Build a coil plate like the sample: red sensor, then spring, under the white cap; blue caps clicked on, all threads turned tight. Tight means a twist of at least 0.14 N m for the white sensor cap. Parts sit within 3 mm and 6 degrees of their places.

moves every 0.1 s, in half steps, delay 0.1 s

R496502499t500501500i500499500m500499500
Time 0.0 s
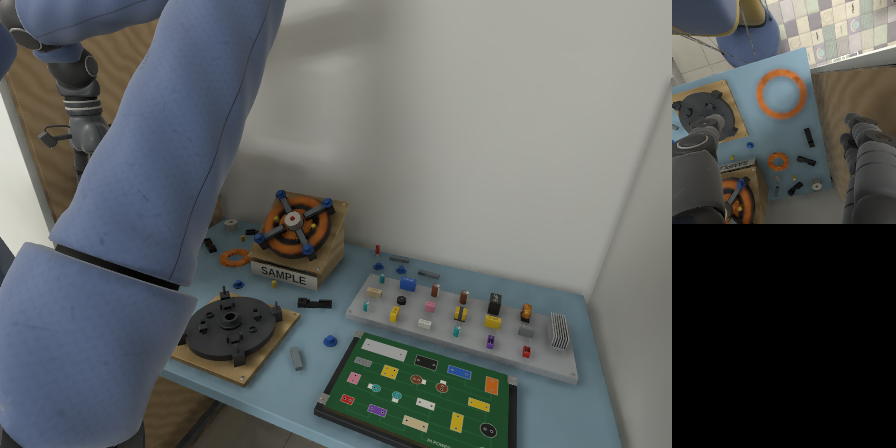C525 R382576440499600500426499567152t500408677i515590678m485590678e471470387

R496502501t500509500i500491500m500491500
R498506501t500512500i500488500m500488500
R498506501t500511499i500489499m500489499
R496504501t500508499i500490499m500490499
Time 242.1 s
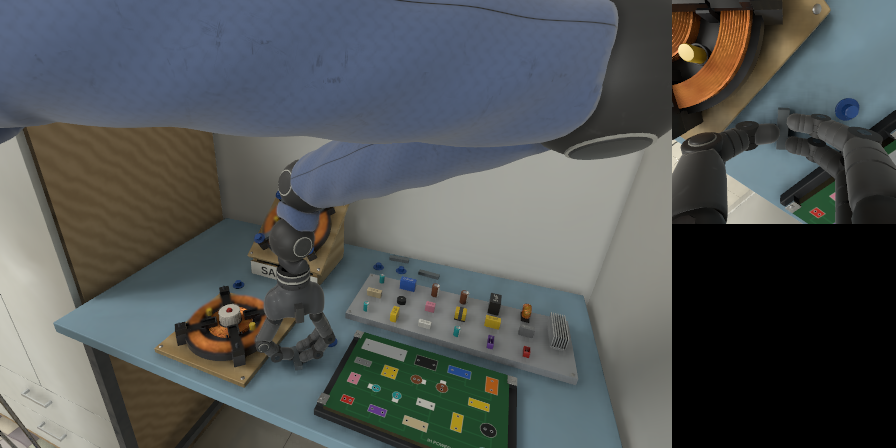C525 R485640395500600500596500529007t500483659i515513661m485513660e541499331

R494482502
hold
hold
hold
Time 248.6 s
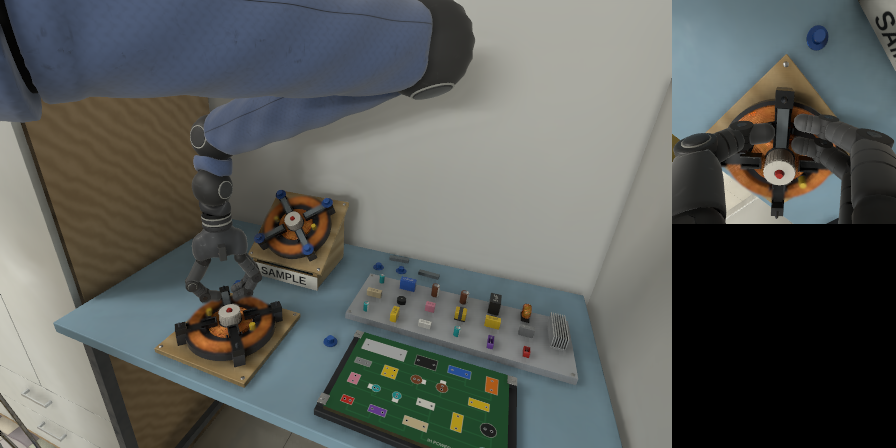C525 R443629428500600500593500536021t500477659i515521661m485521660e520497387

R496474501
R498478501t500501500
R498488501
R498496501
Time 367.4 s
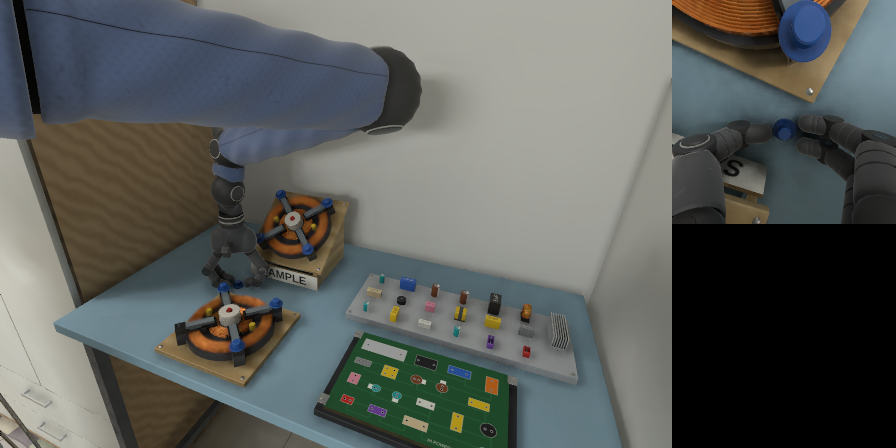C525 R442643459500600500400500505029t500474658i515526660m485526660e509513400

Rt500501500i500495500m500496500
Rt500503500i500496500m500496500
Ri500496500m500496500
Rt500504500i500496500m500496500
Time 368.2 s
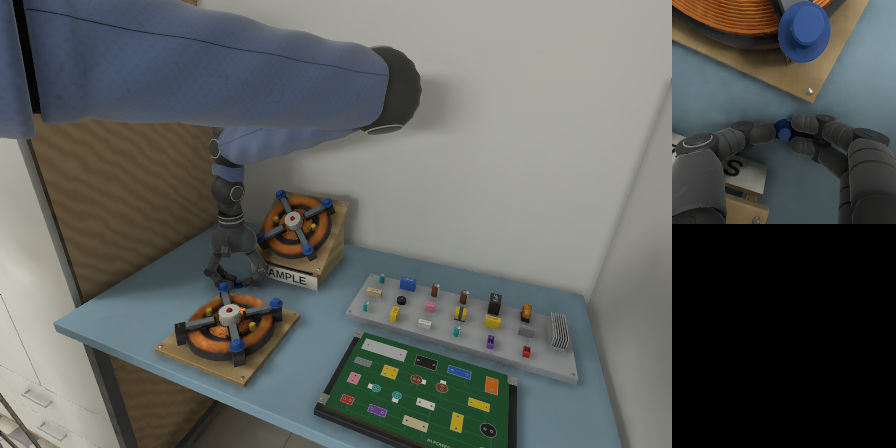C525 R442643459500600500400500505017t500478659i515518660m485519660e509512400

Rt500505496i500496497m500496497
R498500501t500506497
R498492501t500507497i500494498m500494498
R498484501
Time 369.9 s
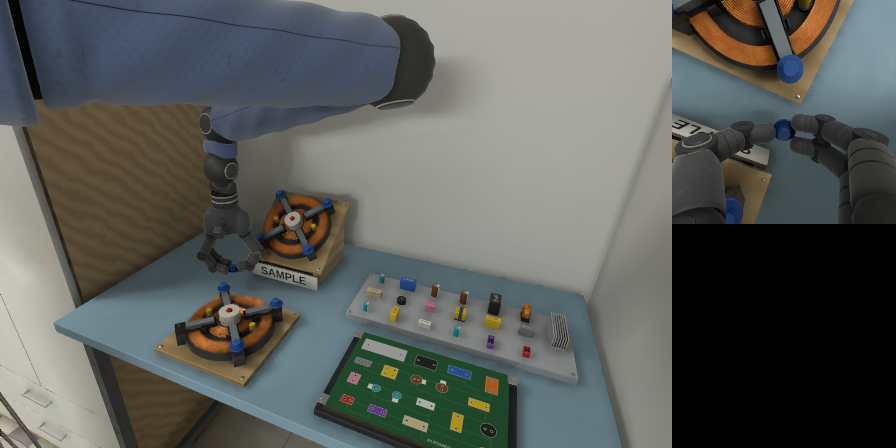C525 R440627452500600501400500505017t500478659i515517660m485518660e512502397

R467472405e555454424
R466480404498498501500e550456428
R464488402498498501500e554480420
R466494402498498501500e557500415
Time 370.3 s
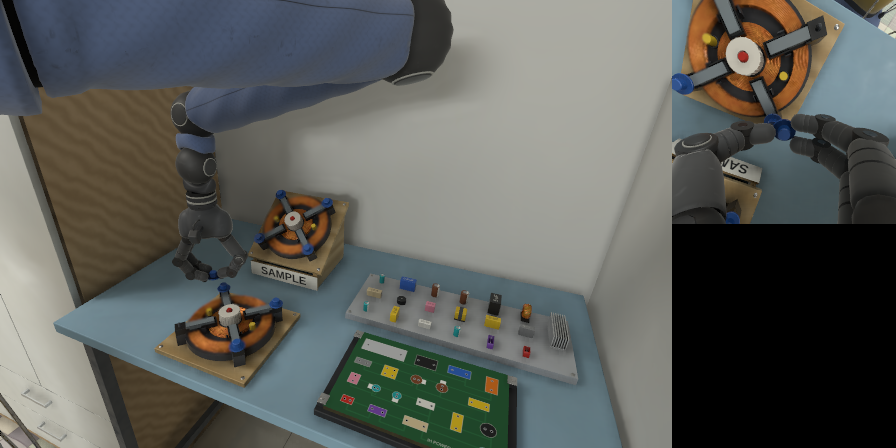C525 R434620432500600501400500504017t500478659i515517660m485518660e515493394

R468500403e557510415
R470510409498498501500
R471520421
R479530448
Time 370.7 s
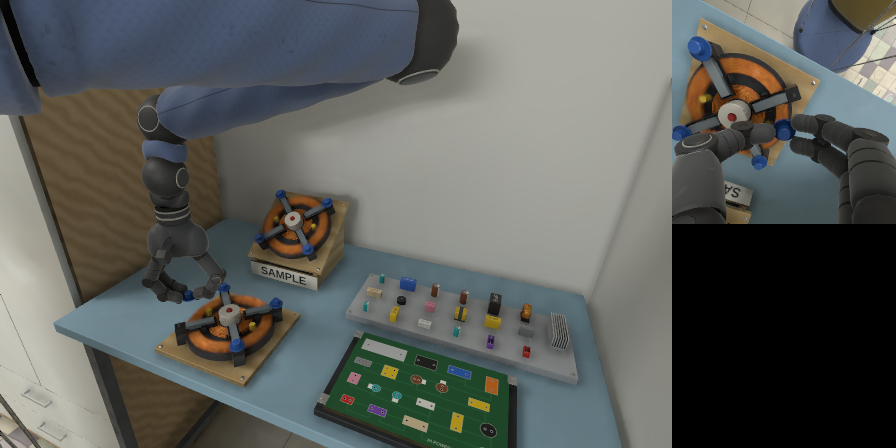C525 R427620411500600502400500502017t500478659i515517660m485518660e516494392

R489532476
R496526493
R498518499
hold
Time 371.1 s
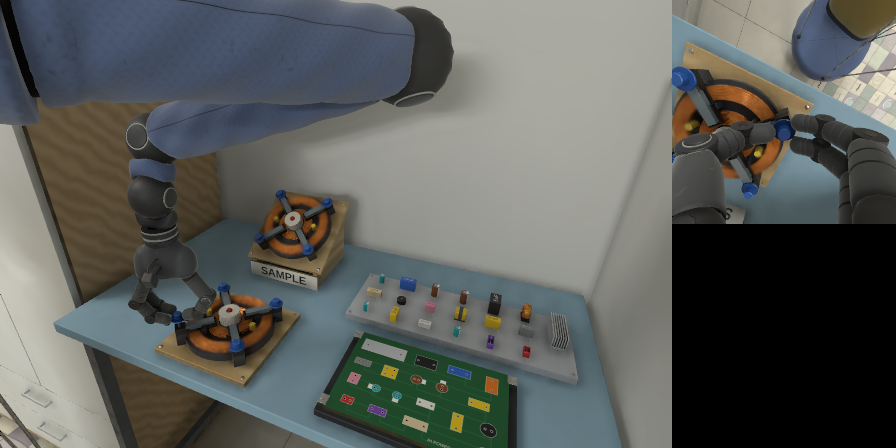C525 R425626404500600501400500502017t500478659i515517660m485518660e516501392

R496504501
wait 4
R496502501
hold
hold
hold
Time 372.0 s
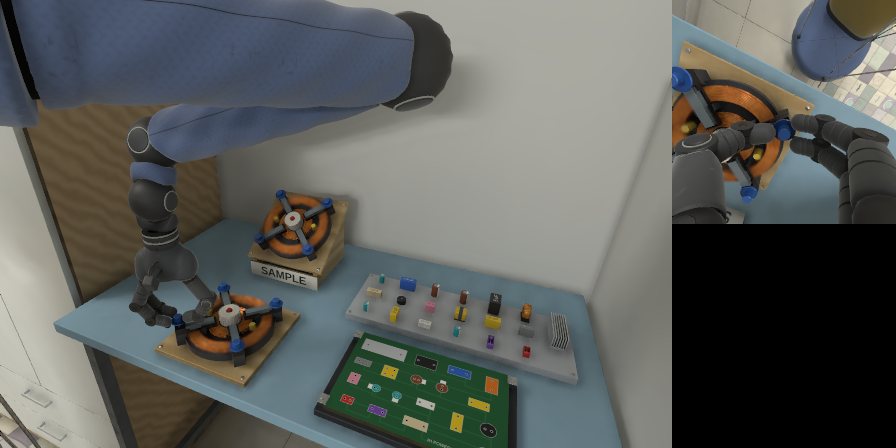C525 R425627404500600501400500502017t500478659i515517660m485518660e516502392

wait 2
R496502501
R496504501502500499500
R496506501
R496508501
R496508501
R496506501
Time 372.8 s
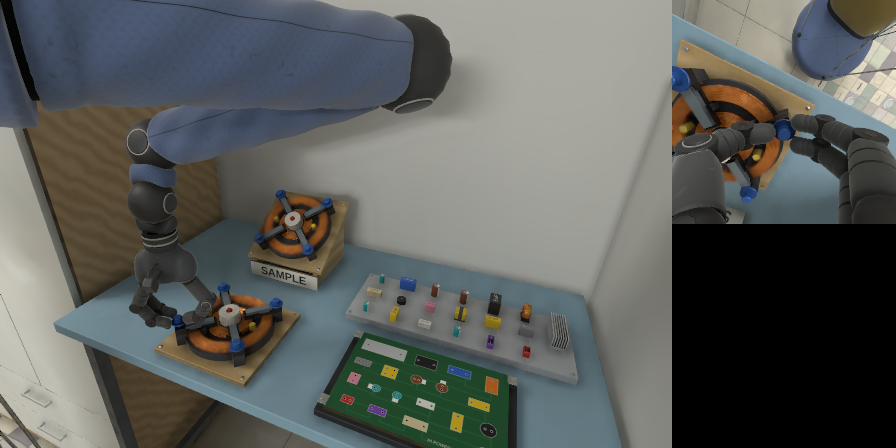C525 R425628404500600502400500502017t500478659i515517660m485518660e516503392

R496508501
R496510501
R496510501
hold
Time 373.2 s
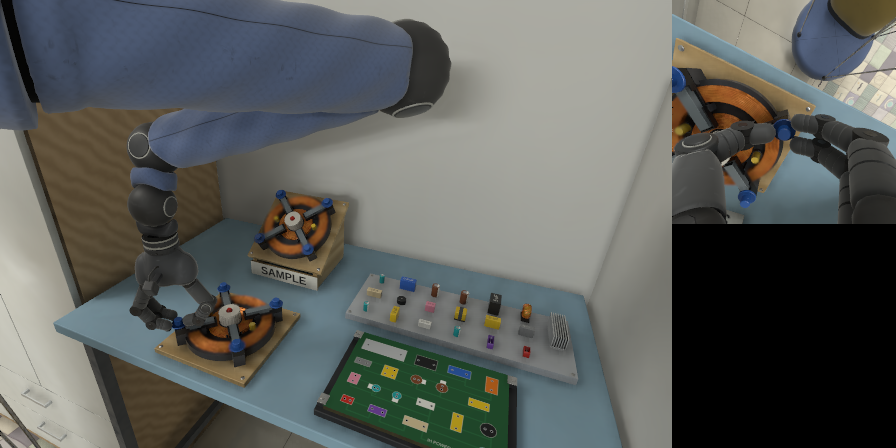C525 R425629404500600502400500502017t500478659i515517660m485518660e516505392

hold
hold
R496508501
R496514501
R496518501t500508497e557510415
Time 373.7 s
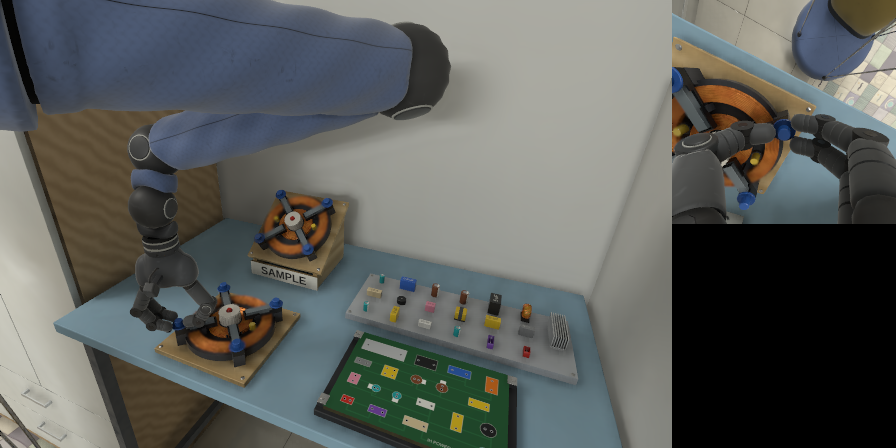C525 R425630404500600502400500502016t500478659i515516660m485517660e516505392

R496522499i500496499e553514416
R496522499t500505499i500497500m500497500e553516416
R494522502t500503500i500499500m500498500e555518416
Re555518416
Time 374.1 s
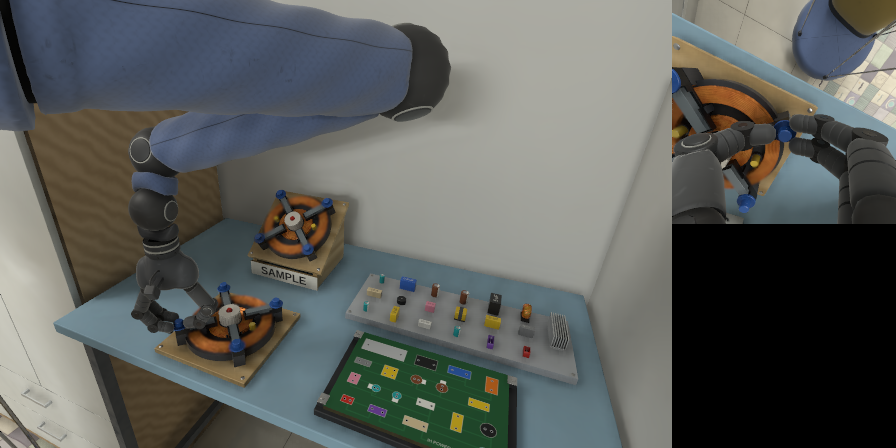C525 R425631404500600502400500502015t500479657i515516658m485517659e516506392

hold
R496512499
R496502499
R494500500
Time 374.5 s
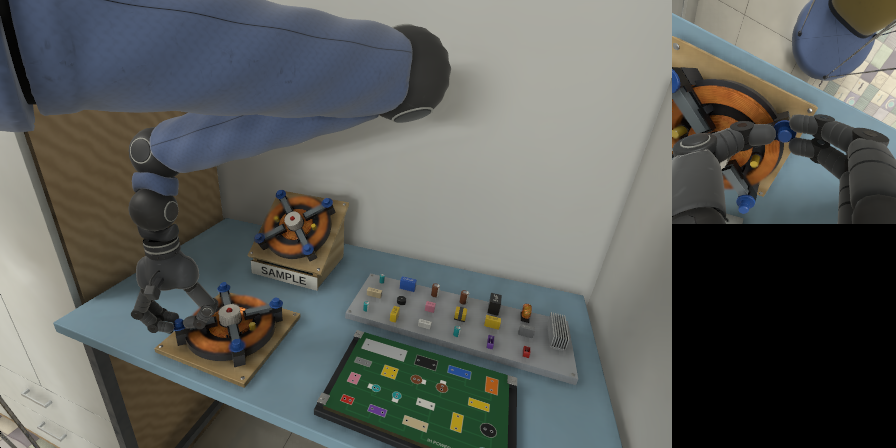C525 R425631404500600502400500502015t500479656i515516658m485517658e516506392

R494498500i500498500
hold
Rt500503499
hold
hold
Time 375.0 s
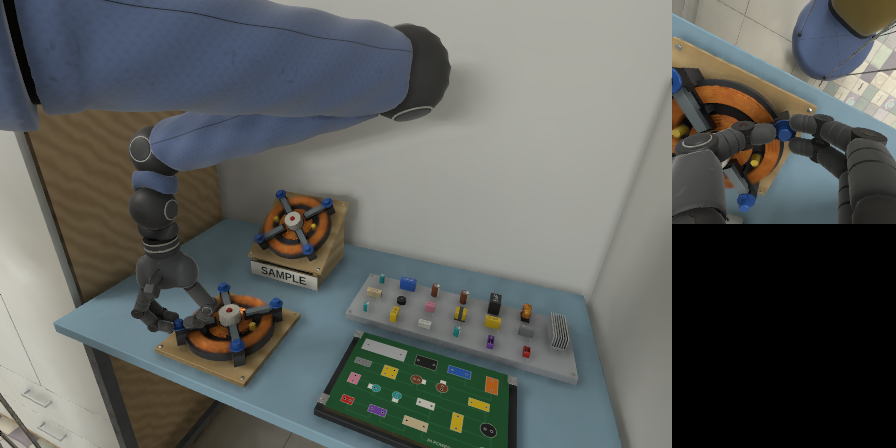C525 R425630404500600502400500502015t500479658i515516660m485517660e516506392

R495498497
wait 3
Rt500502499i500499499m500499499
Rt500501500i500499500m500499500
Rt500499500i500501500m500501500
Rt500497500i500503500m500503500
Rt500496500i500505500m500505500
R496500499t500493500i500509500m500508500
Rt500494500i500510500m500510499
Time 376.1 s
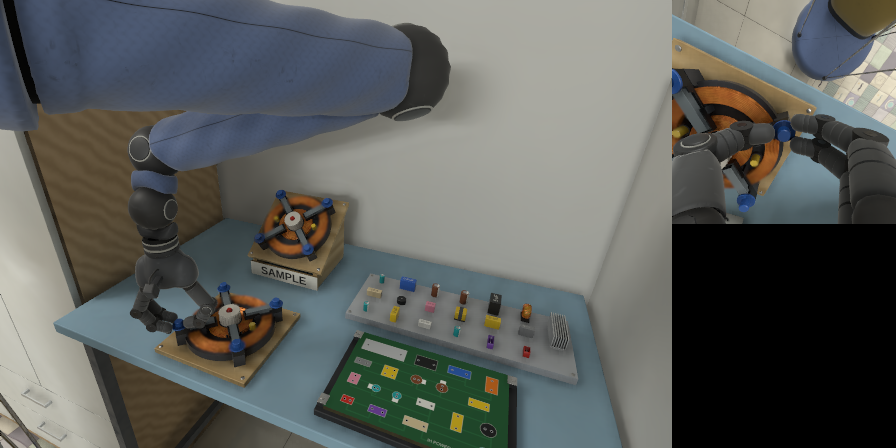C525 R425630404500600502400500502019t500477658i515518660m485519661e516505392

hold
Ri500504500m500504500
hold
Rm500499500
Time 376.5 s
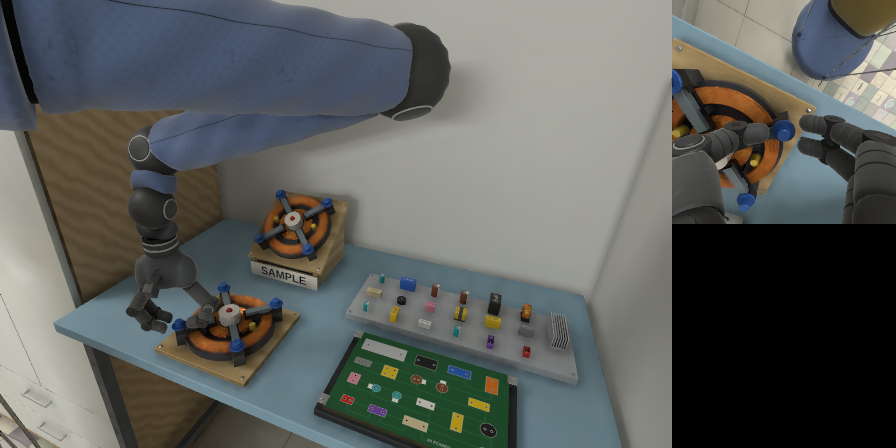C525 R425630404500600502400500502035t500471658i515527660m485528660e516505392

Rm500499500
R496498501
R496492501
R497484503
R497478503
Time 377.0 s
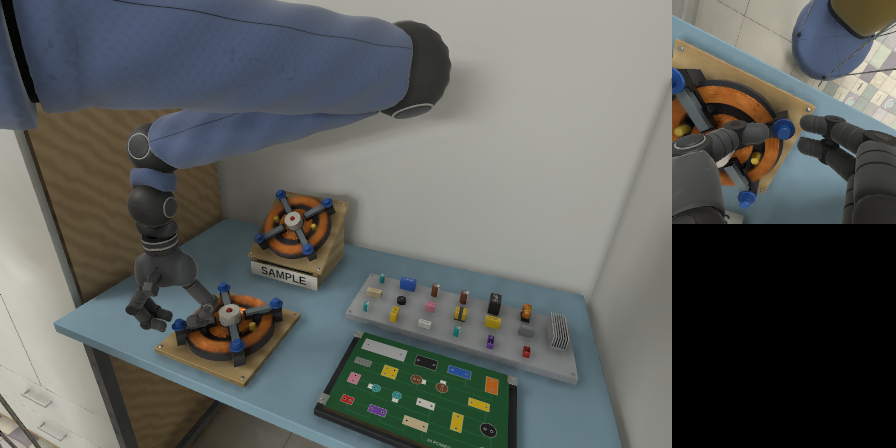C525 R425629404500600502400500502035t500471658i515527660m485528660e516505392

R496476501
R496482501
R498490501
hold
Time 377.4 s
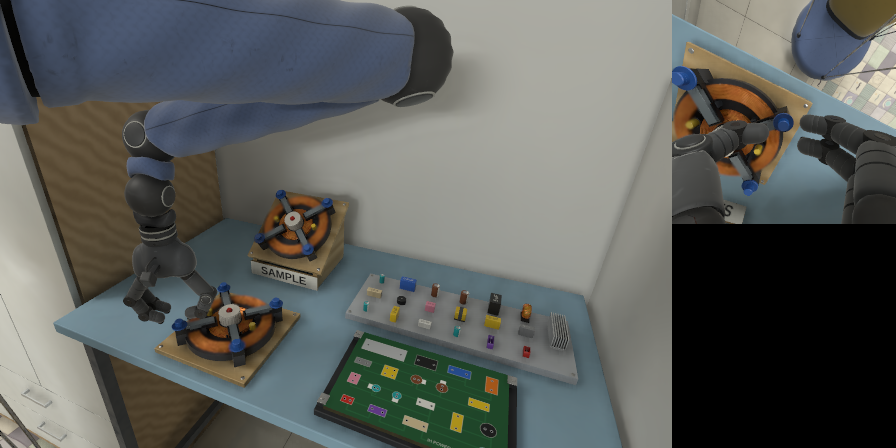C525 R425624404500600502400500502035t500471658i515527660m485528660e516501393

hold
hold
R496488501t500493500i500507500m500507500
R496474501t500490507i500515513m500515513
R501464504t500482516i500520517m500520517
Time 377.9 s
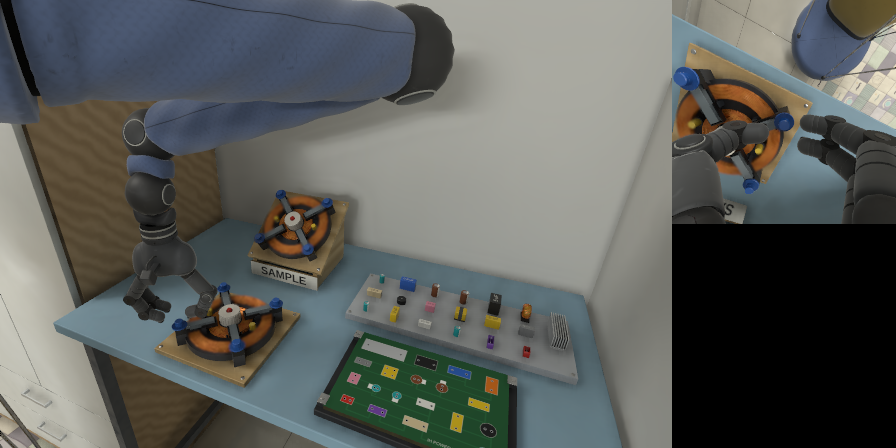C525 R425623404500600502400500502037t500469658i515529660m485529660e516499393

R510458507t500483516i500513513m500513513e565460400
R527446513498500501500i500509507m500508507e572442382
R539434520t500495504e576436366
R545428520498500499500e580438357
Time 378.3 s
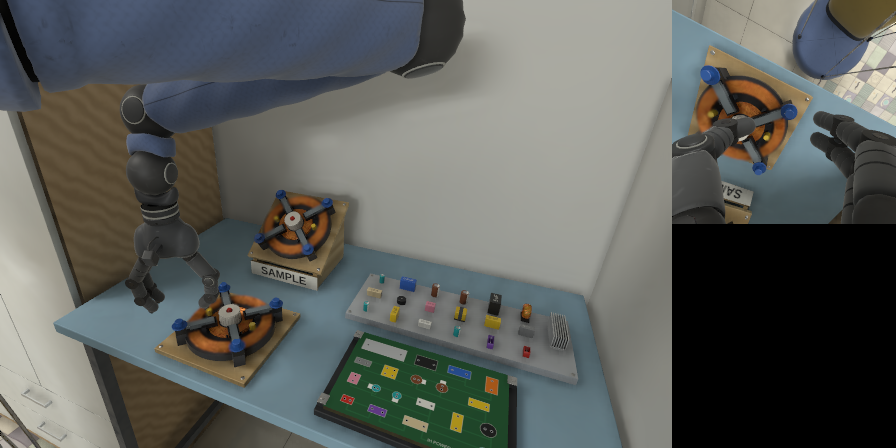C525 R428613405500600502400500502076t500449676i515548677m485548677e518489389

R543428519m500501500e572442359
R532444516496500499500e560442375
R518466512e547444393
R507486509e544470404
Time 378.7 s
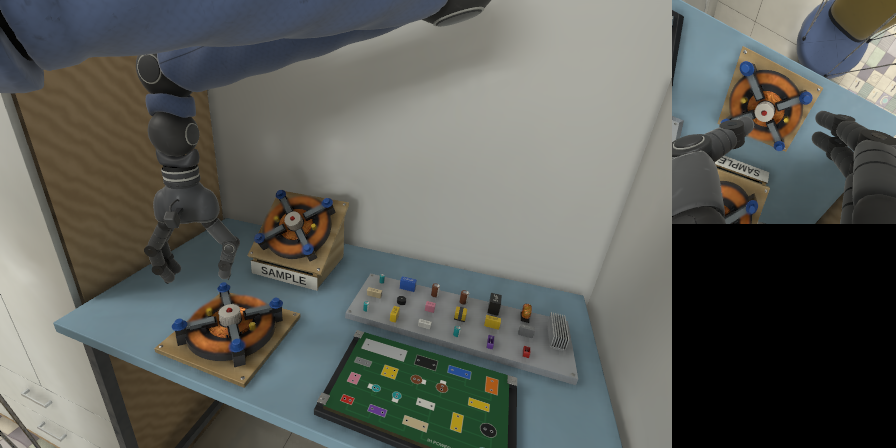C525 R437598409500600500400500502080t500448677i515551678m485550678e523474380

Re547498408
hold
hold
hold
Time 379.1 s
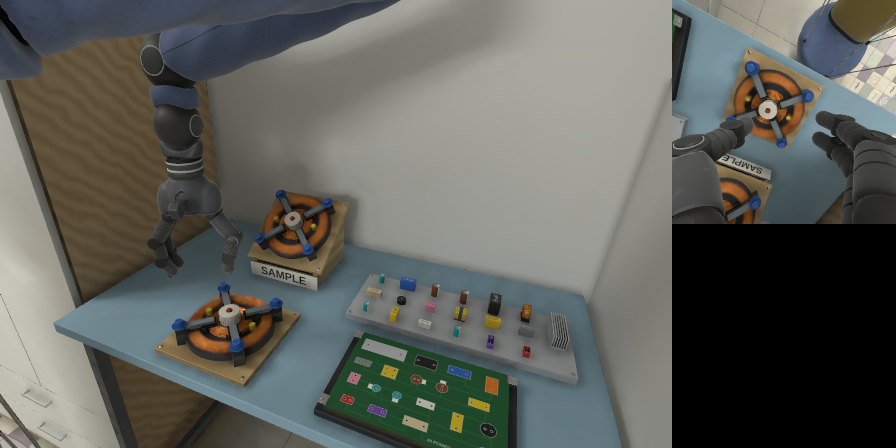C525 R438596410500600500400500502080t500448677i515551678m485551678e522468379

hold
hold
hold
hold
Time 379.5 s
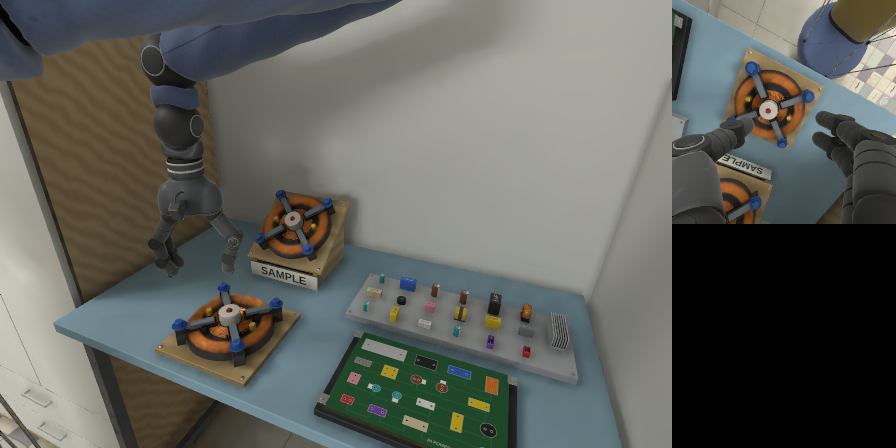C525 R439596410500600500400500502080t500448677i515551678m485551678e522468379

hold
hold
hold
hold
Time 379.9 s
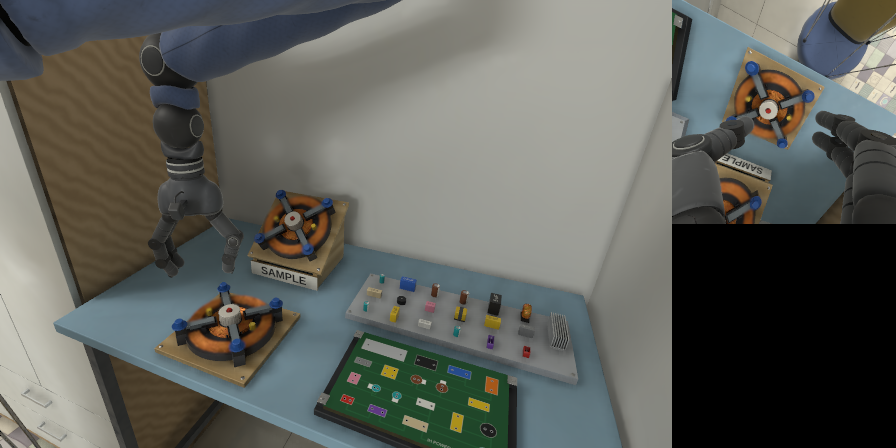C525 R439596410500600500400500502080t500448677i515551678m485551678e522468379

done
